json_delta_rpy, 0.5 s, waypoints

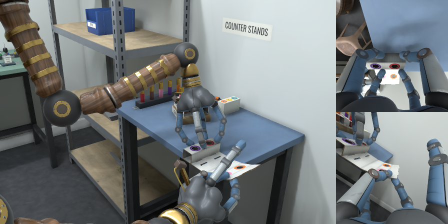R 741 24 832, 64 77 0, 75 -62 -23, 4, tips 0 -12 179, 124 0 174, -2 12 179, -128 0 172. L 686 223 846, 22 -29 -93, 15 95 -26, 65, tips 0 42 179, 42 0 179, 0 -42 179, -42 0 179. Base. Camera 591 -729 1366, -2 91 -40, 100 3 0

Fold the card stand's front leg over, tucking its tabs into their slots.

{"right": {"position": {"x": -8.9, "y": 12.2, "z": 21.1}, "rotation": {"roll": -22.4, "pitch": -24.3, "yaw": 5.1}, "grip": 0.00, "thumb": {"thumb_x": 0.0, "thumb_y": 5.4, "thumb_z": -3.1}, "index": {"index_x": -5.3, "index_y": 0.0, "index_z": 2.2}, "middle": {"middle_x": 4.9, "middle_y": -8.0, "middle_z": -4.1}, "ring": {"ring_x": 5.9, "ring_y": 0.0, "ring_z": 2.8}}, "left": {"position": {"x": -0.6, "y": 1.3, "z": -10.5}, "rotation": {"roll": 1.4, "pitch": 0.9, "yaw": 0.2}, "grip": 0.32, "thumb": {"thumb_x": 0.0, "thumb_y": 0.4, "thumb_z": 0.3}, "index": {"index_x": 0.3, "index_y": 0.1, "index_z": 0.1}, "middle": {"middle_x": 1.7, "middle_y": 3.2, "middle_z": 0.7}, "ring": {"ring_x": 0.6, "ring_y": 2.3, "ring_z": 0.7}}, "base": {"forward": 0.1, "left": 0.1, "turn_left": 0.0}}
